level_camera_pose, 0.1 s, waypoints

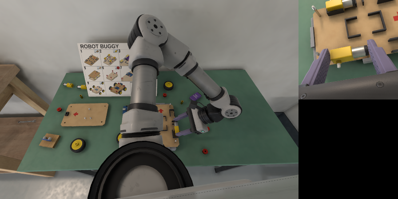R 131 546 240, -68 73 -2, -3 -1 100, 62. Base. Head -7 54. Camera 634, 0 81 58, 100 0 0
R533636310432573498497499600062 B500500500 E500500

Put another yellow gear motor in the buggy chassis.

R532638310432574498497500600059 E501499
